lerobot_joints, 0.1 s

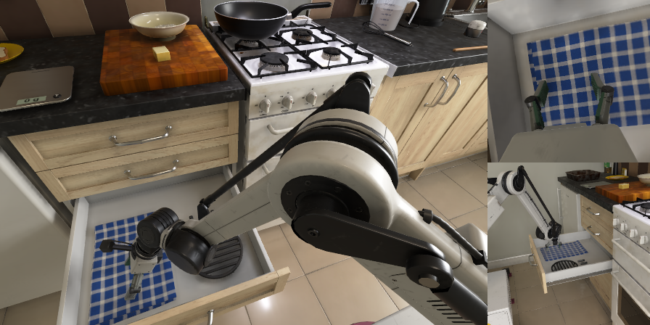R joints 48 62 148 23 70 130, 639 -532 510, 50 -1 -87, -2 -100 0, 86. Torso joints 91. Camera 451 -163 1258, -27 -67 -69, -94 35 3
{"j1.pos": 47.5, "j2.pos": 62.4, "j3.pos": 147.5, "j4.pos": 22.8, "j5.pos": 69.9, "j6.pos": 129.7, "grip.pos": 68, "t1.pos": 91.2}

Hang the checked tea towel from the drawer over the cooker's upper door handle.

{"j1.pos": 47.2, "j2.pos": 65.2, "j3.pos": 148.5, "j4.pos": 22.6, "j5.pos": 69.8, "j6.pos": 130.1, "grip.pos": 68, "t1.pos": 91.3}
